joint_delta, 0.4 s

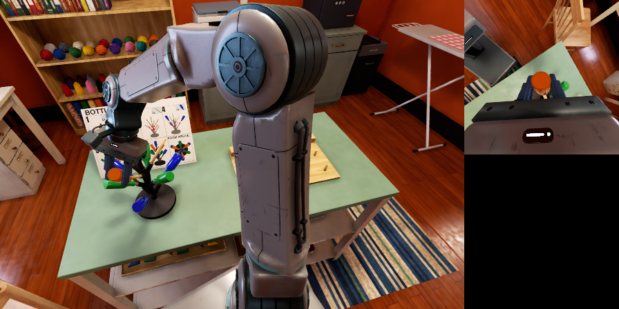R joints 28 16 50 111 16 57 -127, 436 198 338, -10 41 -91, 67 70 24, 33. Torso joints 554. Base. Head -28 46. Camera -22 112 788, 62 -33 -71, -47 -88 0

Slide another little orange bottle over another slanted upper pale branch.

R490509492509479468502497 B500500500
